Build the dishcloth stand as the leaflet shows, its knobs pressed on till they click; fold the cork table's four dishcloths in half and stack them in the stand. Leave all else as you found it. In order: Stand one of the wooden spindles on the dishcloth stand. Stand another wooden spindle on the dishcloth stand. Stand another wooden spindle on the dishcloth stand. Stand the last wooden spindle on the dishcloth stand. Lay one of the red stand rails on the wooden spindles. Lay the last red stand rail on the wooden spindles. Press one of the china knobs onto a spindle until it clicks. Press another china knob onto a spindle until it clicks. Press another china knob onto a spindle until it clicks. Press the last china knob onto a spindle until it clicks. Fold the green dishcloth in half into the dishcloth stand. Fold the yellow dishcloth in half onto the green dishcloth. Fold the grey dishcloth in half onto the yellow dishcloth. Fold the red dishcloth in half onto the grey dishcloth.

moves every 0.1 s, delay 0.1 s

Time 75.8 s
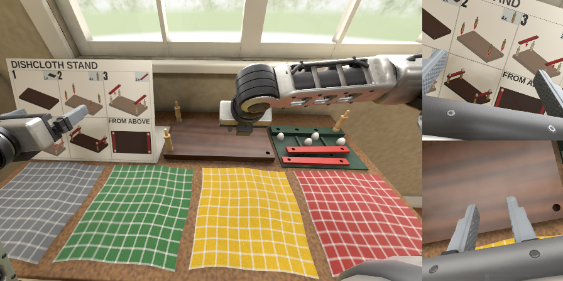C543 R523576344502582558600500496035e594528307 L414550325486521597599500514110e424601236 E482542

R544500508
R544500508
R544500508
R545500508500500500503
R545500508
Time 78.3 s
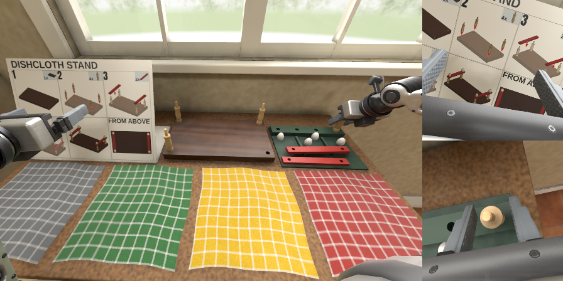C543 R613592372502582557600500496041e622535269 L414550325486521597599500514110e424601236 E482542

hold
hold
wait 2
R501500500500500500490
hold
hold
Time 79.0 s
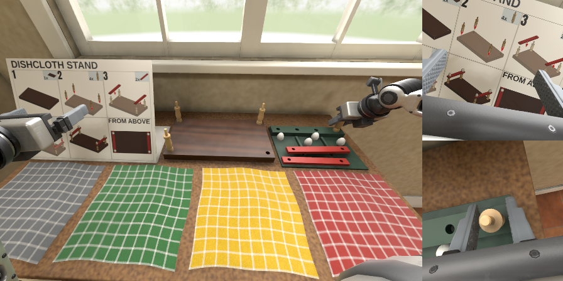C543 R614593372502582557600500496031e622535270 L414550325486521597599500514110e424601236 E482542

hold
hold
hold
R500500500500500500468
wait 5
R500498500
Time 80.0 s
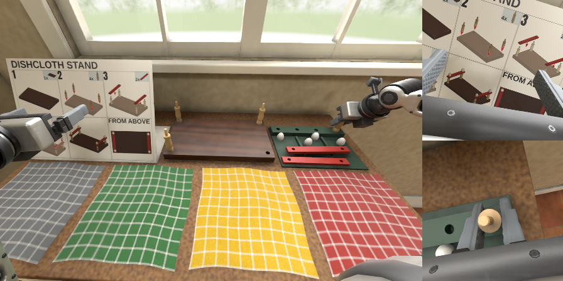C543 R614593372502582557600500496019e622535270 L414550325486521597599500514110e424601236 E482542

R500496500
R500494500
R500492500
R500491500
R500490500
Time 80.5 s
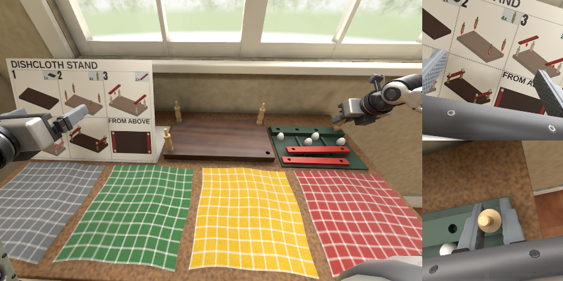C543 R614590372502582558600500496019e622535270 L414550325486521597599500514110e424601236 E482542

R500490500
R500490500
R499488500
R496486498
R487490494
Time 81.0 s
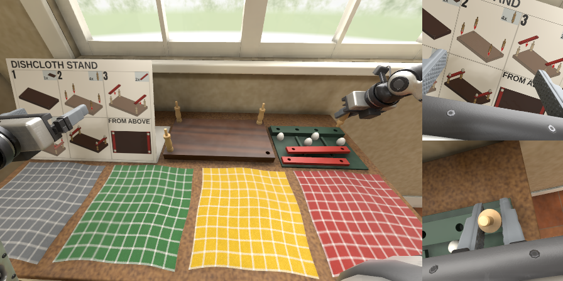C543 R613583372502582557600500496019e622534269 L414550325486521597599500514110e424601236 E482542

R478496491
R470500488
R466501486
R464500485
R464500485
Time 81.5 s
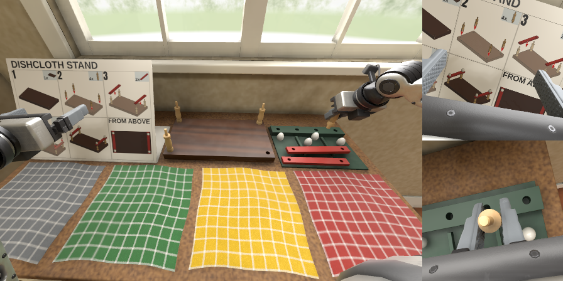C543 R597582365502582558600500496019e623534266 L414550325486521597599500514110e424601236 E482542

R464501485
R464501485
R464500485
R464500485
R463501485
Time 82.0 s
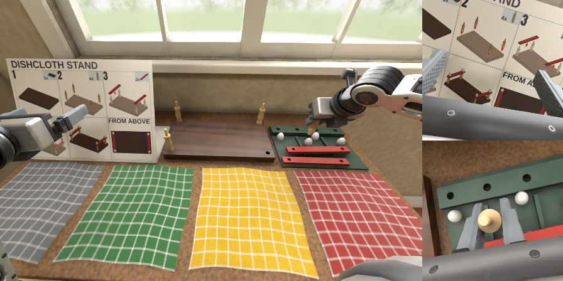C543 R577582356502582558600500496019e622534269 L414550325486521597599500514110e424601236 E482542

R464501485
R464500486
R464500486
R464501485e489496524 Le501500500
R465500485
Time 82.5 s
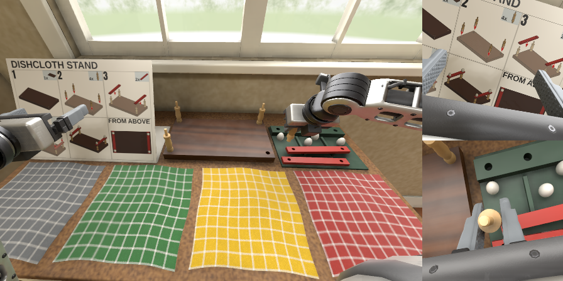C543 R556582348502582557600500496019e618533280 L414550325486521597599500514110e424601236 E482542

R468499487
R473502488
R481505492
R489509495
R495511498
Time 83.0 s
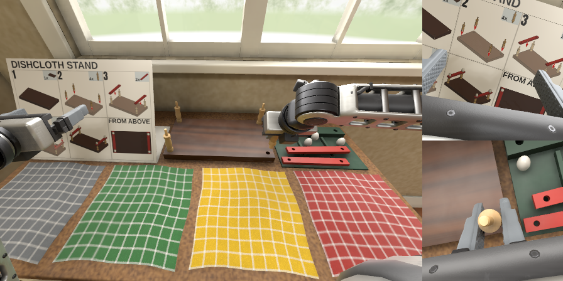C543 R544584343502582557600500496019e611532290 L414550325486521597599500514110e425601236 E482542

R498509500
R500505500
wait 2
R500500500
hold
R500501500
R501503500
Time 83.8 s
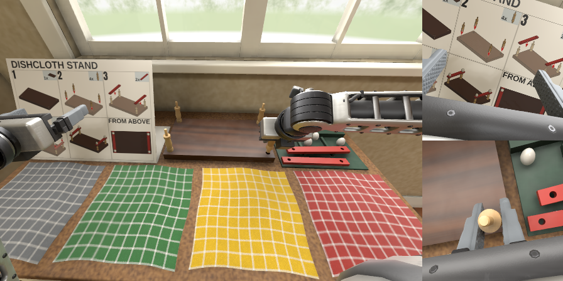C543 R544587342502582557600500496019e611533291 L414550325486521597599500514110e425601236 E482542

R501504500
R501504500
R500504500
R500504500
R500503500
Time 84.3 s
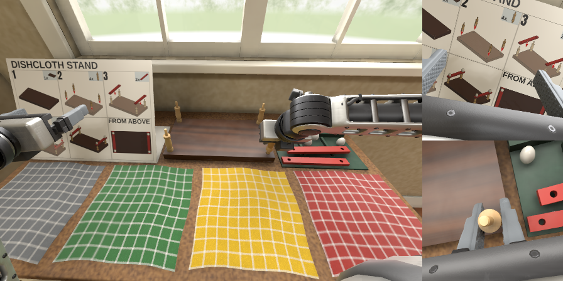C543 R544589342502582557600500496019e611533290 L414550325486521597599500514110e425601236 E482542

R500502500
hold
hold
hold
R500502500
R500504500
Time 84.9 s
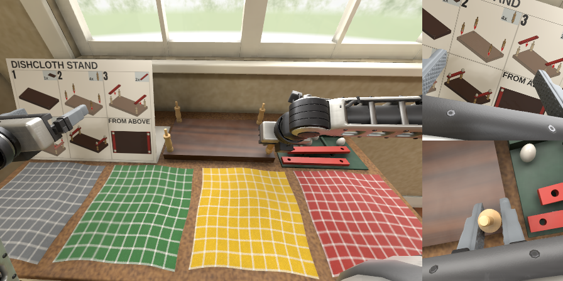C543 R544590342502582557600500496019e611534291 L414550325486521597599500514110e425601236 E482542

R500504500
R500504500
R500504500
R500504500
R500503500
